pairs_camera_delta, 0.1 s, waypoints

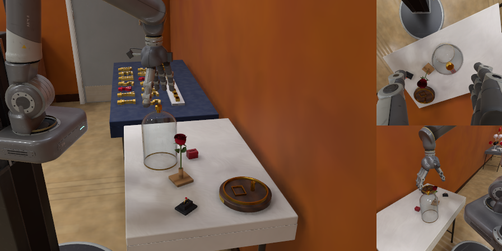R -117 -119 1239, 0 91 42, 27 -40 88, 152, tips 0 -92 176, 30 90 178, 0 90 178, -30 90 178. Camera 725, 0 -91 -42

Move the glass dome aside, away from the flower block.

position x=-1 y=-1 z=+27 rotation rx=+0.4 ry=+0.0 rz=-0.2 thumb thumb_x=+0 thumb_y=+0 thumb_z=+0 index index_x=+0 index_y=+0 index_z=+0 middle middle_x=+0 middle_y=+0 middle_z=+0 ring ring_x=+0 ring_y=+0 ring_z=+0
